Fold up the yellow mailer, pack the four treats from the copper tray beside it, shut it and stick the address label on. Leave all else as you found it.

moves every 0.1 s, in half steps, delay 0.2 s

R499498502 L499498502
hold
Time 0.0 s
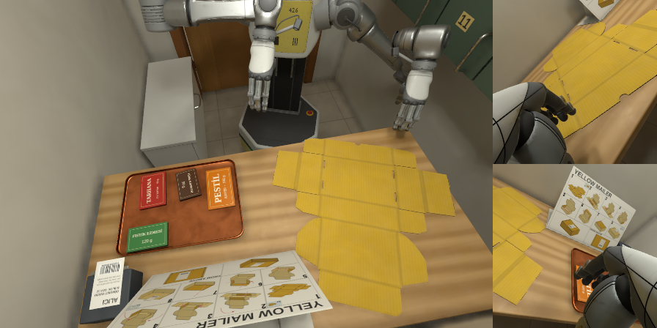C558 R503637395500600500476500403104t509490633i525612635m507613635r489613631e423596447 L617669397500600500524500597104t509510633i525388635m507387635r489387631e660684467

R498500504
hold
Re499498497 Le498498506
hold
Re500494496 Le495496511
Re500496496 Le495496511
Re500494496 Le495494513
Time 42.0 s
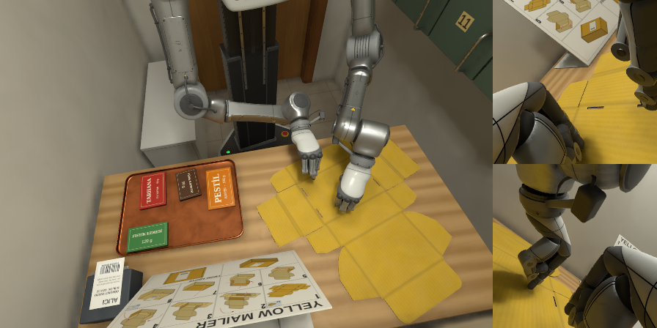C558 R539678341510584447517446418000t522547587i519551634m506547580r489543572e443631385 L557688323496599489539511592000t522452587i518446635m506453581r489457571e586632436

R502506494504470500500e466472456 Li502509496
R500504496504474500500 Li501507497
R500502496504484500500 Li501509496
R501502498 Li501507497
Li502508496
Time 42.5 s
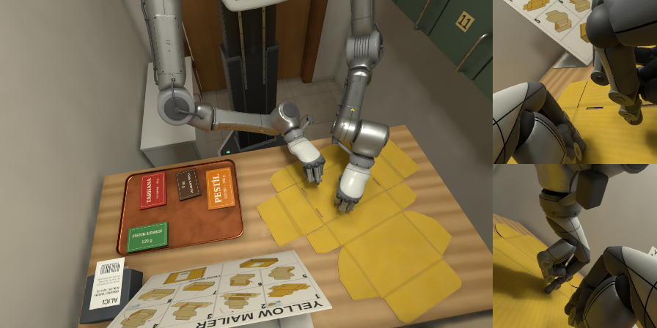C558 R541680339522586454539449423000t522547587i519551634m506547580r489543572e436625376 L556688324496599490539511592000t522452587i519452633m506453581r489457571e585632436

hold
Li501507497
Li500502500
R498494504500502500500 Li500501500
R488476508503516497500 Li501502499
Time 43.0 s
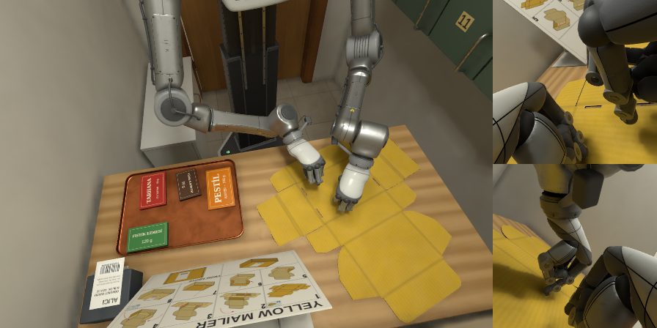C558 R541681338523587455539450423000t522547587i519551634m506547580r489543572e436625376 L556689324496600491539510592000t522453587i521462628m506453581r489457571e585632436

R478456512508530497500 Li500501499
R473448519509536495500
R471450523509538495500e511522537 Li500499501
R472458525506538496500 Li499498502
R476468531504538495500 Li500498501
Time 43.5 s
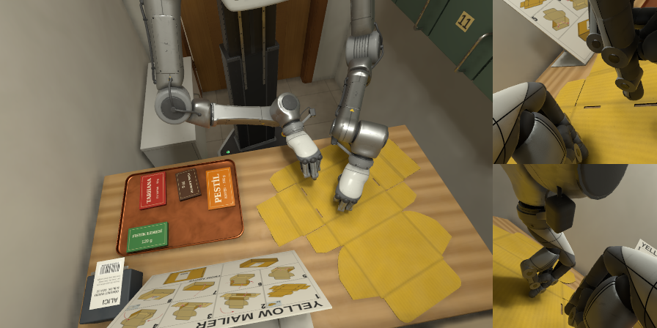C558 R536672341517588456521453414000t522547587i519551634m506547580r489543572e435629383 L556689324496600491539509592000t522453587i521462628m506453581r489457571e585632436

R478478537504540495500 Li499496502
R480486537503540493500 Li497492503
R481492540503540493500e535520556 Li498494503
R482498544502538494500e538518555 Li497492504
R482500544502538494500e538518559 Li497491504
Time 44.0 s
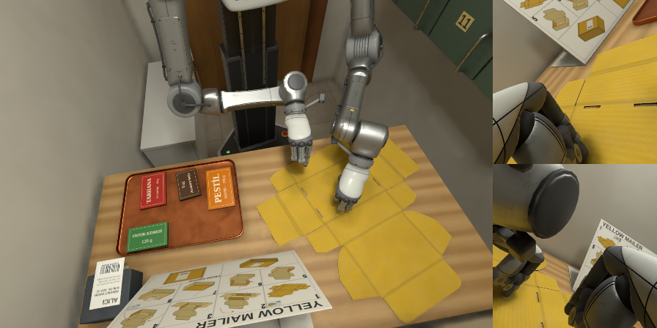C558 R529665350508590457488458410000t522547587i519551634m506547580r489543572e442635397 L556689324496600491539509592000t522453587i521462628m506453581r489457571e585632436

R482502544500540494500e541518575 Li497492504
R484504545501540492500e542516597 Li497491504
R484508545503540493500e545512611 Li496489505
R482516544502538494500e544506604 Li496490505
R483530541502536494500 Li496488505
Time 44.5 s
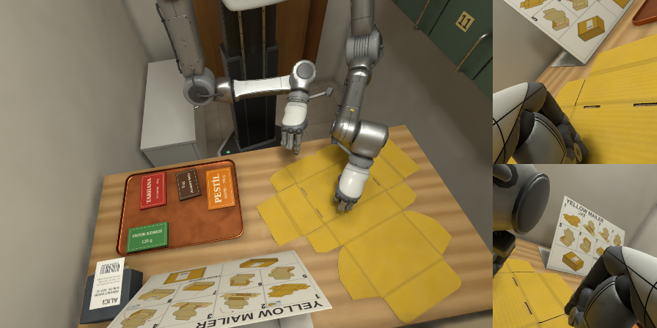C558 R524666361499591458455462419000t522547587i519551634m506547580r489543572e452639419 L556689324496600492539509592000t522453587i521461628m506453581r489457571e585632436

R490562524500526496500e526500532
R498588506501514498500e514500493 Li496490504
R500588494500506500500e509500482 Li496489504
R501570492e507498479 Li496490503
R502548496e505498483 Li495488504
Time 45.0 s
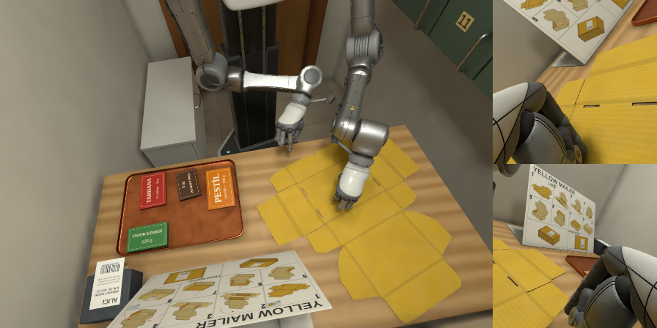C558 R522680368493591459437464431000t522547587i519551634m506547580r489543572e458639426 L556689325496600491539509592000t522455587i520458631m506453581r489457571e586632436

R502530496 Li495487504
R501516498 Li495486504
Li494484505
R498504499503500499500 Li494484505
Li494483505
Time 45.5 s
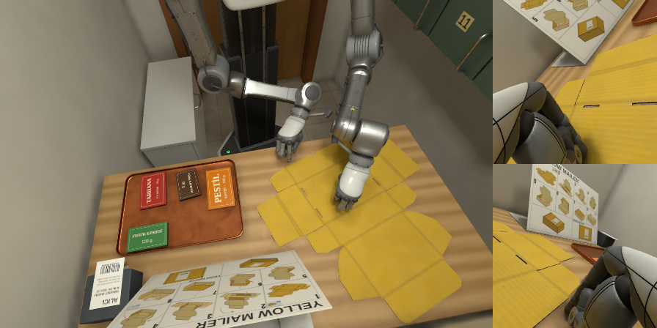C558 R522690367493591459436464432000t522547587i519552635m506547580r489543572e459639424 L556689325496600491539509592000t522455587i520457631m506453581r489457571e586632436

R499504497 Li493482505
R501500492 Li493480505
R505498487e504500480 Li493479505
R508498482e505500476 Li492478505
R508498482 Li492477505
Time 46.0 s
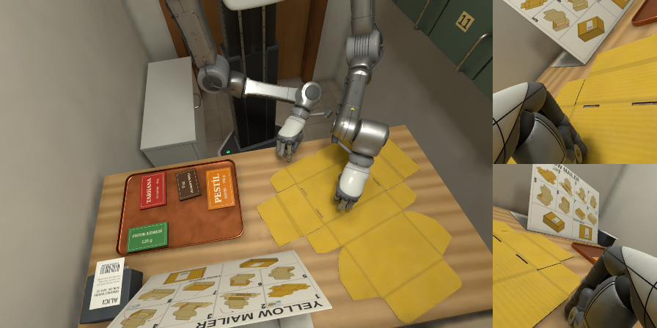C558 R522689367493591460436465432000t522547587i519552634m506547580r489543572e460639422 L556689325496600491539509592000t522454587i520457631m506453581r489457571e586632436

R505500487 Li492476505
R503496493 Li492478504
R502488494 Li492478503
R502478494498498499500i500501500
R503472493499490502500
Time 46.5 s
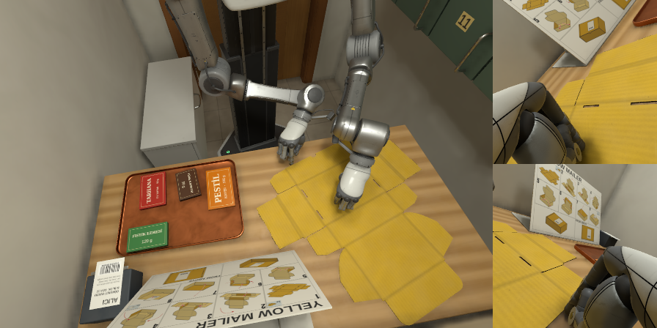C558 R524689364493591460436465431000t522547587i519551634m506547580r489543572e461639420 L557688325496599491539510592000t522453587i518448635m506453581r489457571e586632436

R502470490500482506500
R501470487498476510500 Li493482502
R503470486495474511500
R506472485494472515500 Li493483502
R508474482493468517500e475494455
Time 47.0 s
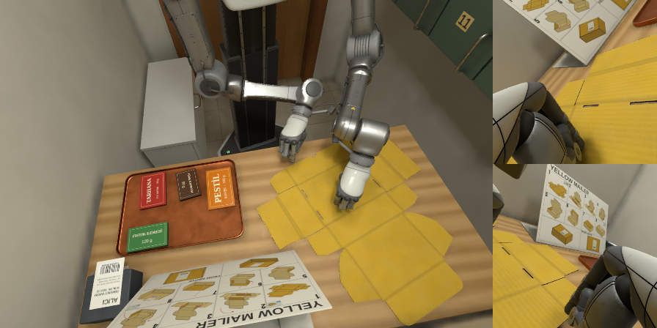C558 R525682362494590458448461424000t522547587i519552634m506547580r489543572e455639416 L557688325496599490539510591000t522452587i518446635m506453581r489457571e586632436

R508476475491468516500e471492449 Li493484502
R512478470490468513500e474492448
R519490458491468511500e481490447 Li494484502
R528498447494466510500e488486441 Li494485502
R531504446494466510500e490482440
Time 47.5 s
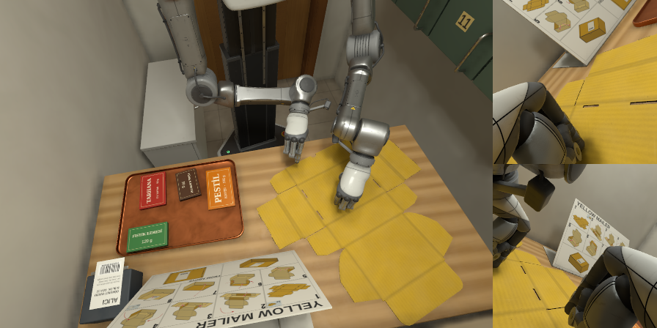C558 R528675356494586449477450417000t522547587i519552634m506547580r489543572e449637403 L557688325496599490539511591000t522452587i518446635m506453581r489457571e586632436

R532504453494466508500e489482443
R529508460498466506500e483482447
R526512463502466501500e477482450 Li494485503
R521516470503466499500e472480452
R517516475505466498500 Li494486503
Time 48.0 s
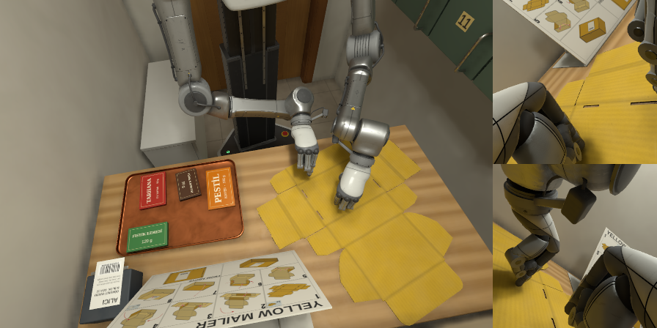C558 R536676343503584445507445417000t522547587i519552634m506547580r489543572e446632389 L557688325496599490539511591000t522452587i518447635m506453581r489457571e586632436

R514514482505466498500
R509510489506466500500 Li494487503
R503506493506470500500 Li495489502
R500504496506474500500
R500504496 Li495488502
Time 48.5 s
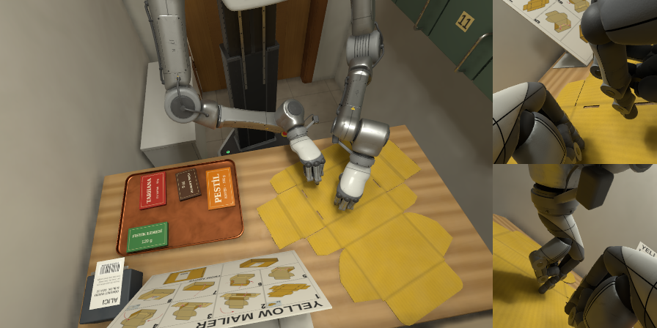C558 R541680338518585451532448421000t522547587i519552634m506547580r489543572e438627379 L556688324496599490539511591000t522452587i518447635m506453581r489457571e586632436

Li495487502
hold
R500500500
hold
hold
R487476505505514498500e498502506
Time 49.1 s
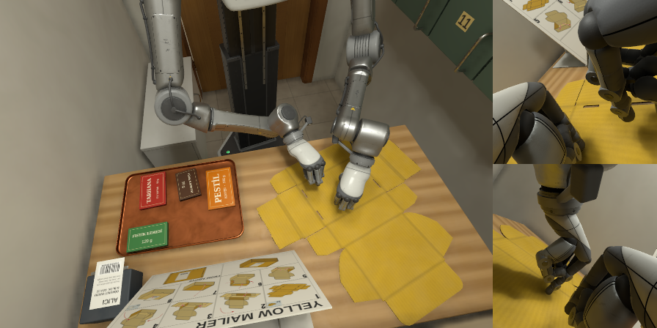C558 R541680338522586455539450423000t522547587i519552634m506547580r489543572e436625376 L556688324496599490539511592000t522452587i518448635m506453581r489457571e586632436

R476452512508528497500e496510520
R470444516509536495500e500518530
R471450518509538495500
R473460524507538494500 Li495486503
R475468529504538495500
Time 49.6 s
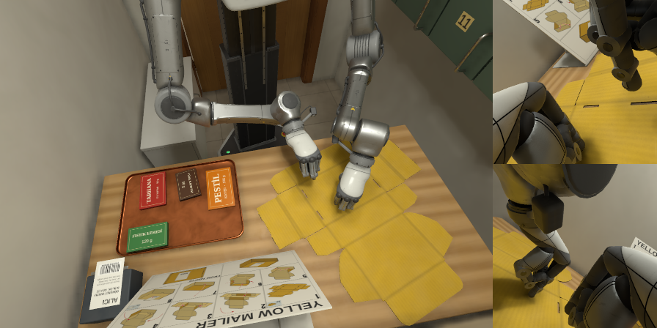C558 R535670341516589456518454413000t522547587i519552634m506547580r489543572e435628382 L556688324496599490539511592000t522452587i518447635m506453581r489457571e586632436

R477478534504540495500 Li495487503
R478488537505540493500e534524553 Li495488502
R481494540503538493500e534520553
R481498542502538494500e537520556
R480500544502540494500e538518559 Li495490503
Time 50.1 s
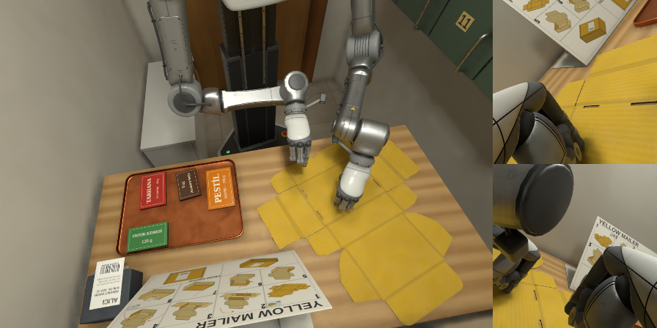C558 R529665350507590457485458410000t522547587i519552634m506547580r489543572e442635396 L556688324496599490539511591000t522452587i518446635m506453581r489457571e586632436

R482502544500540494500e538516561
R484504545500538494500e539516574 Li496490503
R483508543502538494500e540514588 Li496491502
R481516542503538493500e539510594
R482530538502536494500e540504592 Li497493501
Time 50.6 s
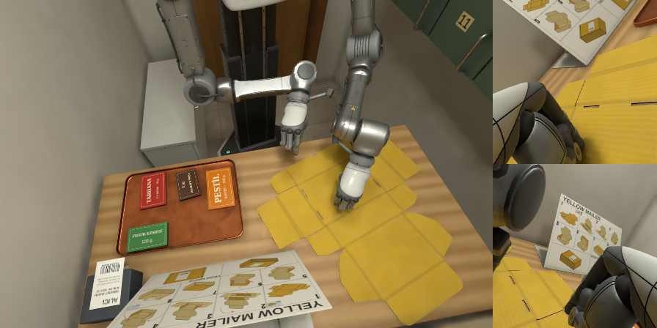C558 R524666361498591458453462420000t522547587i519552634m506547580r489543572e451639414 L556688324496599490539511591000t522452587i518447635m506453581r489457571e586632436

R490562524502526496500e533500568 Li496492502
R497588507501514498500e520498525 Li497494502
R502586496501506498500e510500491 Li497495502
R501568492e506500481 Li497497501
R502548494e505500487 Li498497500
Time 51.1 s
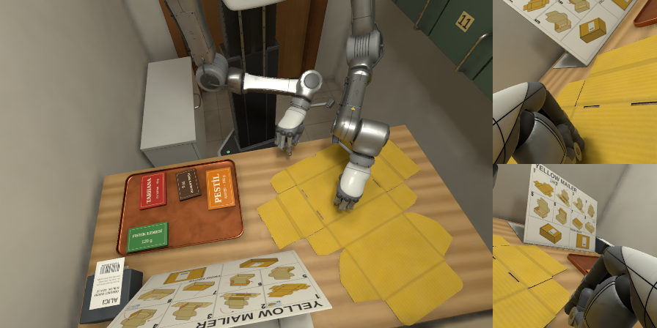C558 R522682366493591459437464431000t522547587i519552634m506547580r489543572e458639426 L556688324496599490539511591000t522452587i518447635m506453581r489457571e586632436

R501532498 Li498498500
R500516500 Li498498500
Li498498501
Ri499503501 Li499500500
R498504499500500500500 Li499501500
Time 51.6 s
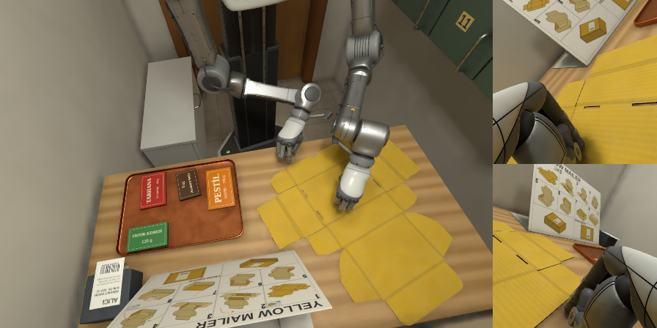C558 R522689365493591459437465431000t522547587i519552634m506547580r489543572e459639424 L556688324496599490539511591000t522452587i518447634m506453581r489457571e586632436

Li500504499
hold
Ri500502501 Li500504498
R500502494i500501501 Li499502499
R503498486i500499500e503498477
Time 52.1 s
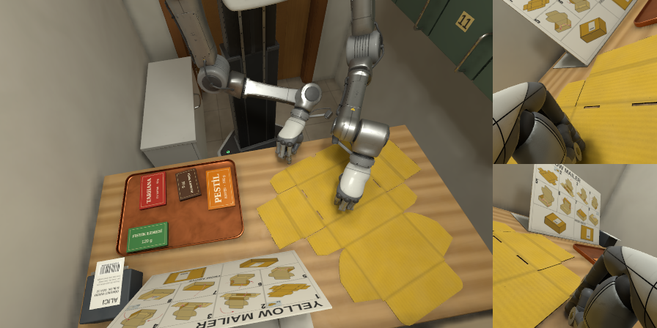C558 R522689365493591459437465431000t522547587i518553635m506547580r489543572e459639424 L556688324496599490539511591000t522452587i519449634m506453581r489457571e586632436

R508498482i500497499e504498469
R508498482e505498472 Li500503499
Re505498483 Li500503498
R509496489 Li500504498
R506488492i500501500 Li500505498
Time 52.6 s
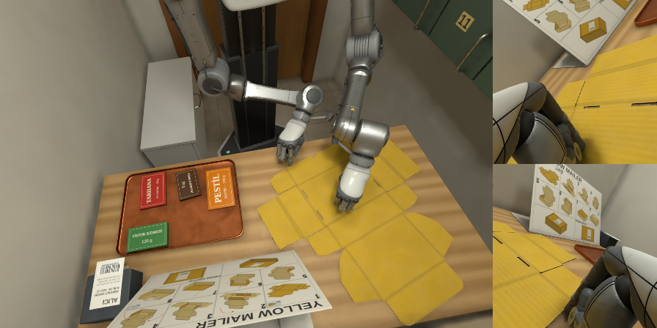C558 R523689363493591460437465431000t522547587i519550634m506547580r489543572e460639419 L556688324496599490539511592000t522452587i519450634m506453581r489457571e586632436

R506478490498498499500e500500504
R506470492499490502500i500502501 Li500505498
R508468490498480504500i499503501
R508466486497474507500
R509466482494472510500
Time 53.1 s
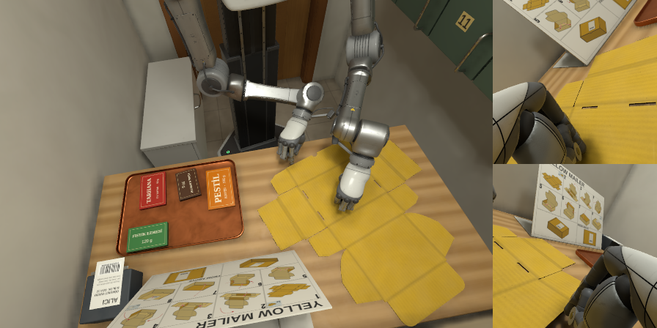C558 R523685362493591460442464427000t522547587i519550634m506547580r489543572e458639419 L556688324496599490539511592000t522452587i519453633m506453581r489457571e586632436

R508470482494472515500
R509472484493470517500i500499500
R508472480491468516500
R511478474488468513500i500499500 Li500503499
R520488461488468513500e479488440
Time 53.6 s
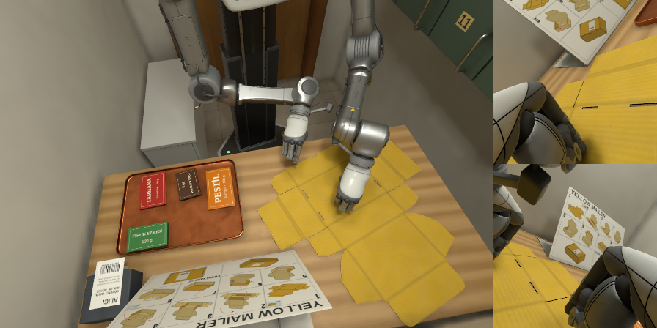C558 R526677356493588453468454417000t522547587i519552634m506547580r489543572e451638410 L556688324496599490539510592000t522452587i519454632m506453581r489457571e586632436

R530498448491466511500i500501500 Li500502499
R533504446494466510500
R532504455497466507500 Li499499500
R529508462498466504500i500502501 Li499497500
R527510466500466500500i500502501 Li498496501
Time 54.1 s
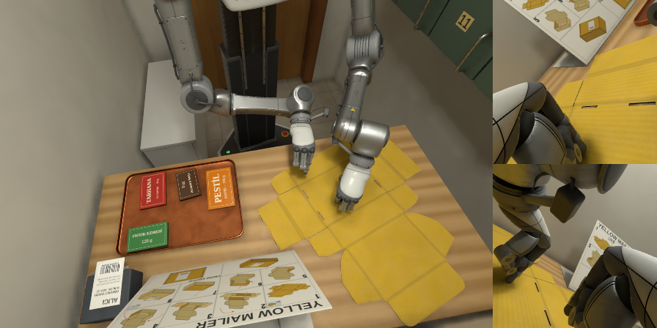C558 R534676344500584446499446416000t522547587i519549634m506547580r489543572e448635395 L556689324496599491539510592000t522454587i519454632m506453581r489457571e586632436

R523514471503466499500 Li498496501
R518516477504466500500e469476448 Li498495501
R513514484504466500500
R509510489506466500500 Li498494502
R503506493506470500500
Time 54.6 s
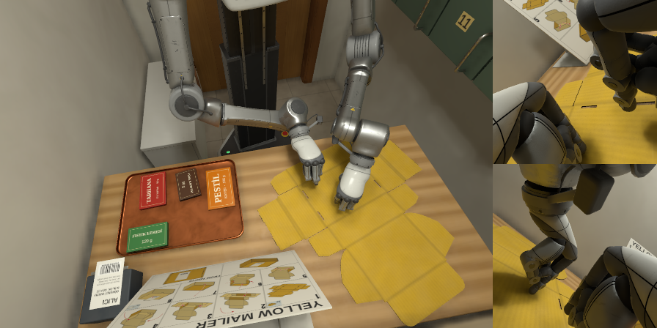C558 R540679337514585449525447419000t522547587i519551634m506547580r489543572e441630383 L557689324496599491539510592000t522454587i519453633m506453581r489457571e586632436

R500504496506474500500
R499504497504484500500
Li498494502
Li498493502
Li498495502
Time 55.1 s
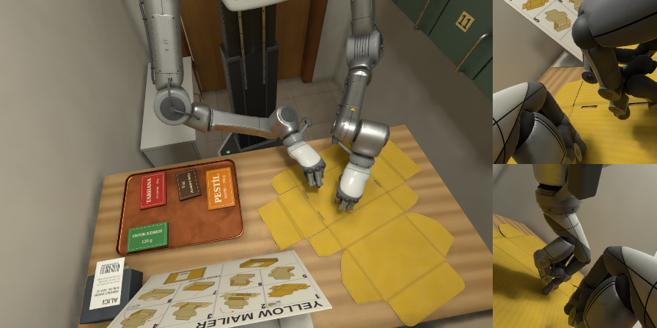C558 R541681336522587455540450423000t522547587i519551634m506547580r489543572e435626377 L556688324496599491539510592000t522453587i519453633m506453581r489457571e586632436

Li498494502
hold
R498498499501502498500 Li497492502
R491488507503514497500 Li497491503
R479476513506528496500e505514526
R475472520508534497500 Li497492502
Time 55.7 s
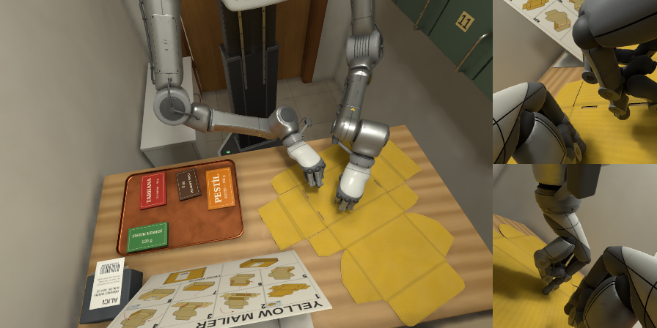C558 R540680336522587455538450422000t522547587i519551634m506547580r489543572e435626378 L556688324496599491539510592000t522453587i519452633m506453581r489457571e586632436

R475474520508536497500 Li497491503
R475480524509536495500
R476486527507536494500
R478490532504538495500e527524550 Li497490503
R479494535504538495500e531522550 Li497489503
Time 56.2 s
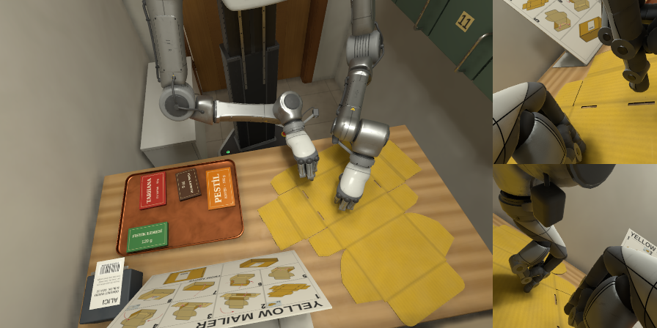C558 R534674341514589457511455411000t522547587i519551634m506547580r489543572e438632389 L557688324496599491539510592000t522453587i519452633m506453581r489457571e586632436

R482498538502538494500e532520554 Li497488503
R481502540502538494500e535520558 Li496487503
R481504542502536494500e535518558 Li497488503
R483504541502536494500e535514556
R483504541503538493500e536510554 Li496487503
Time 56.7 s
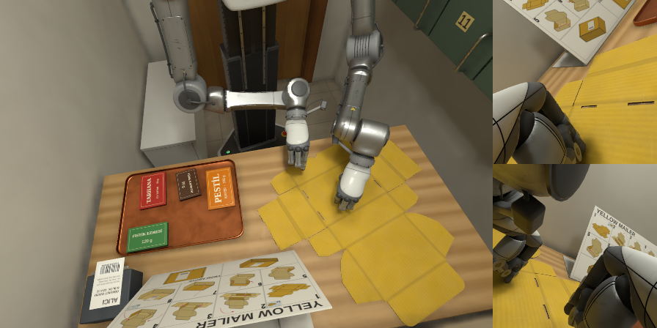C558 R528673351505590457478458412000t522547587i519551634m506547580r489543572e445637403 L557688324496599491539510592000t522453587i519451633m506453581r489457571e586632436

R483506541501538492500
R483508541502536494500
R482512538502536494500e536506565
R485532531502532494500e536504569 Li496486504
R489554521502524496500
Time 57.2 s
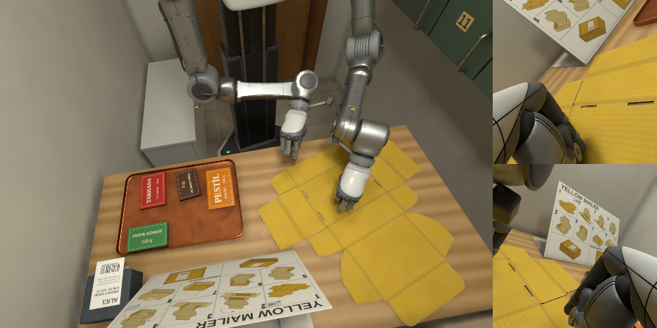C558 R524675361497591458449463423000t522547587i519551634m506547580r489543572e454639418 L557688325496599491539510592000t522453587i519451633m506453581r489457571e586632436

R496558509501512498500
R501550498e511498494 Li496484504
R500538494e506498485
R500526496e504500491
R501514498
